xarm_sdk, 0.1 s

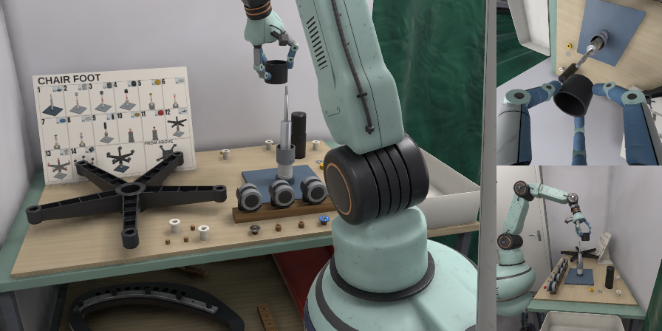R -43 -550 334, -31 -30 -90, 92 -31 -22, 58, tips 0 -40 147, 27 15 145, -35 21 147. Base. Camera 294 576 581, -21 -89 -40, -97 24 -2
arm.set_servo_cartesian([-42.7, -549.6, 333.8, -166.6, 22.3, 76.5])
arm.set_gripper_position(348)
arm.move_thumb(0.0, -39.5, 146.6)
arm.move_index(26.9, 15.5, 145.2)
arm.move_middle(-35.2, 20.6, 146.8)
base.move(0.0, 0.0, 0.0)

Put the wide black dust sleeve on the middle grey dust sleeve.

arm.set_servo_cartesian([-53.7, -524.0, 347.7, -166.5, 21.8, 76.5])
arm.set_gripper_position(243)
arm.move_thumb(0.0, -30.1, 144.6)
arm.move_index(22.2, 12.9, 144.1)
arm.move_middle(-25.0, 10.1, 143.7)
base.move(0.3, 0.2, 0.0)
